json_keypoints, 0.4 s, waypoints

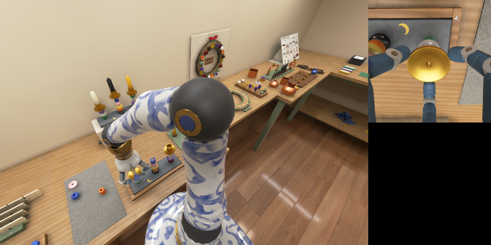R 366 97 102, 1 1 -100, 50 87 1, 54, tips 0 -35 146, 29 18 146, -32 18 146. Base. Camera 6 102 681, 58 -43 -69, -60 -80 0
{"arm": {"points": [365.1, 95.9, 222.2, 347.6, 64.6, 101.8, 384.9, 129.0, 102.6], "thumb": [0.0, -35.4, 146.3], "index": [28.7, 17.6, 146.1], "middle": [-31.8, 17.9, 146.3]}, "base": [0.0, 0.0, 0.000]}

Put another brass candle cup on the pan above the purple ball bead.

{"arm": {"points": [365.0, 95.9, 222.2, 345.2, 60.6, 101.7, 387.1, 133.0, 102.6], "thumb": [0.0, -39.2, 146.3], "index": [33.8, 20.1, 146.1], "middle": [-34.6, 19.3, 146.3]}, "base": [-0.1, 0.0, 0.000]}
